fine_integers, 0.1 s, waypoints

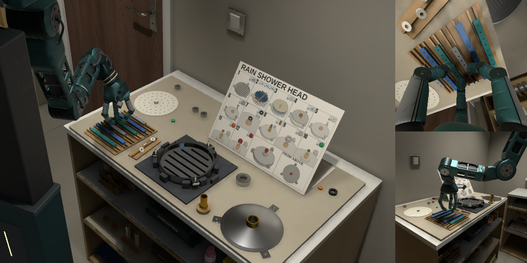R 446 23 82, 0 0 -100, -15 99 0, 29, tips 0 -23 153, 19 11 152, -19 11 152. Base. Camera -820 -784 1171, 74 29 -61, 39 -92 3
44594,2294,8159,2338,-31318,-27,2893,0,-2337,15276,1945,1123,15208,-1945,1123,15208,0,0,0

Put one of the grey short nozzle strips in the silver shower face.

44594,2294,7959,2297,-31309,-18,2945,0,-2398,15255,1963,1131,15256,-1963,1132,15256,-2,0,-4
